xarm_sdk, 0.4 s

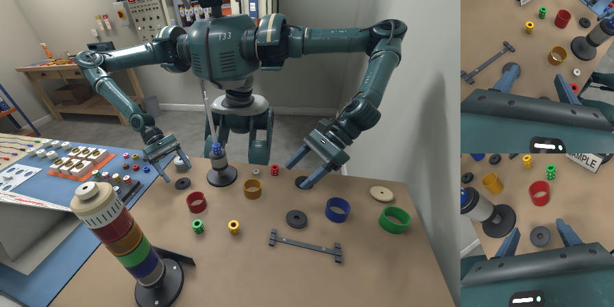R 467 -15 62, 31 68 -66, 90 -43 -1, 74. L 425 359 99, 44 -60 -67, -81 -59 0, 74. Base. Camera 857 391 500, -71 -37 -60, -37 92 -13
right.set_servo_cartesian([466.7, -15.2, 61.7, -178.7, -48.3, 63.7])
right.set_gripper_position(572)
left.set_servo_cartesian([425.4, 359.2, 98.7, -179.9, -47.9, -54.1])
left.set_gripper_position(572)
base.move(0.0, 0.0, 0.0)

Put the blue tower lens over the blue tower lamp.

right.set_servo_cartesian([466.9, -15.2, 61.9, -178.7, -48.3, 63.7])
left.set_servo_cartesian([445.1, 445.1, 72.0, -180.1, -47.9, -46.5])
base.move(-0.2, 0.0, 0.0)
